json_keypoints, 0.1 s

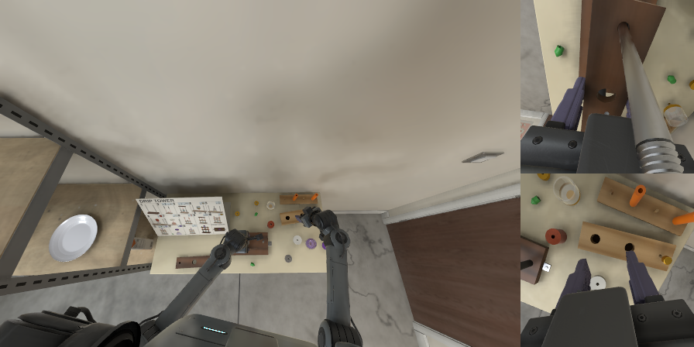R 424 -166 202, 24 24 -94, 71 -71 0, 49. L 244 86 152, 3 -13 -99, 98 20 0, 56. Base. Head 11 66. Camera 218 11 1088, 40 8 -91, 19 -98 0
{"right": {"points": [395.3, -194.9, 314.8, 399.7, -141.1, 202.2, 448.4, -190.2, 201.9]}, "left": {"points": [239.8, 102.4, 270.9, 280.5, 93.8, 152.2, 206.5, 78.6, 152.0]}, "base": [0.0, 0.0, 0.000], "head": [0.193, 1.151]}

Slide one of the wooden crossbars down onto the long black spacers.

{"right": {"points": [400.4, -178.5, 310.3, 396.9, -117.3, 197.7, 461.0, -180.6, 197.3]}, "left": {"points": [240.0, 102.4, 269.9, 286.1, 95.0, 150.8, 199.4, 77.1, 151.3]}, "base": [0.0, -0.2, 0.000], "head": [0.191, 1.150]}
